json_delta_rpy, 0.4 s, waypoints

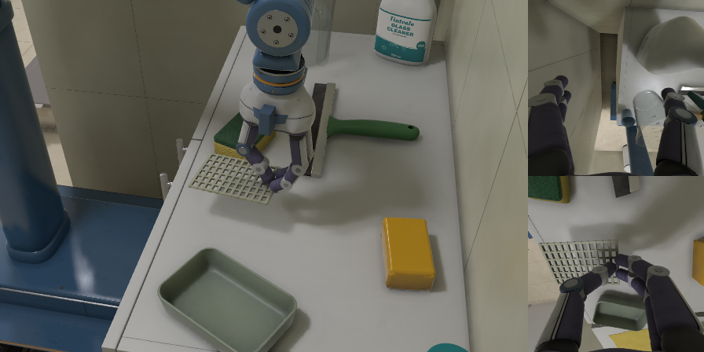R 542 -344 76, -2 0 -100, 98 -18 -2, 0, tips 0 -8 145, 12 6 146, -12 6 146. L 658 226 180, 0 0 -100, 0 -100 0, 126, tips 0 75 145, 12 -74 147, -12 -74 147. Camera 637 -953 615, -13 74 -66, 98 18 0

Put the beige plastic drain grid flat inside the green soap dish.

{"right": {"position": {"x": 7.6, "y": -157.9, "z": -0.2}, "rotation": {"roll": -1.0, "pitch": -3.6, "yaw": -14.5}, "thumb": {"thumb_x": 0.0, "thumb_y": 14.7, "thumb_z": -8.4}, "index": {"index_x": 0.0, "index_y": -12.3, "index_z": -6.3}, "middle": {"middle_x": 0.0, "middle_y": -12.2, "middle_z": -6.3}}, "left": {"position": {"x": 0.6, "y": -1.0, "z": -0.1}, "rotation": {"roll": 0.1, "pitch": -0.1, "yaw": 0.0}}}
